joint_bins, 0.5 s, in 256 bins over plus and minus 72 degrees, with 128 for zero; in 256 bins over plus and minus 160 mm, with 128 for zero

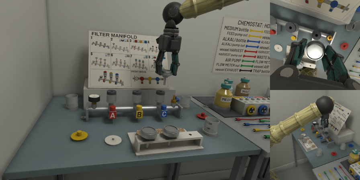R joints 131 37 43 100 121 69 -117, 763 -230 232, -1 0 -100, -34 -94 0, 56. Torso joints 616. Camera 215 298 362, 79 -54 -29, -54 -84 8

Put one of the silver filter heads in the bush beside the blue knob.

123 127 128 123 126 126 126 116 128
